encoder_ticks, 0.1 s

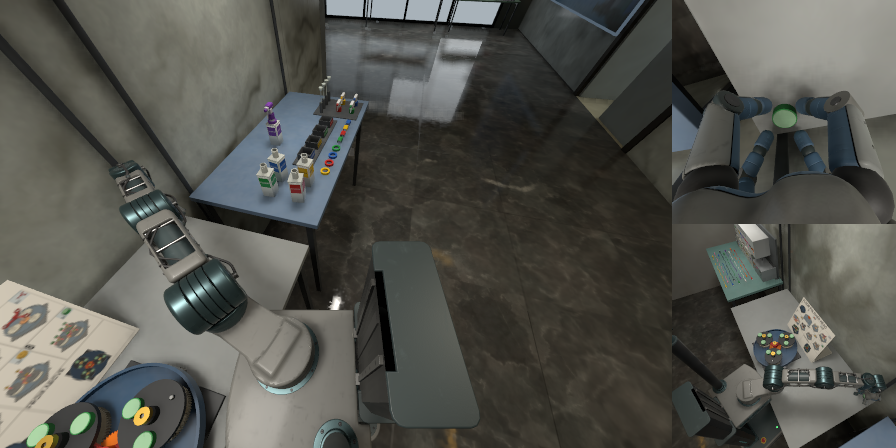R joints 30 16 75 31 -4 66 -57, 626 -494 26, 13 -9 -99, 96 26 10, 50, tips 0 -35 158, 34 0 158, 0 34 157, -35 0 157. Torso joints 579. Base. Head -90 52. Camera -59 87 744, 0 -62 -79, -100 0 0
2388,2225,2897,2397,2005,2795,1404,50,0,-35,158,34,0,158,0,34,157,-35,0,157,579,0,0,2048,1025,2639

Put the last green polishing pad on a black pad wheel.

2387,2227,2903,2400,2007,2784,1402,50,0,-35,158,34,0,158,0,35,157,-34,0,158,579,0,0,2048,1027,2638
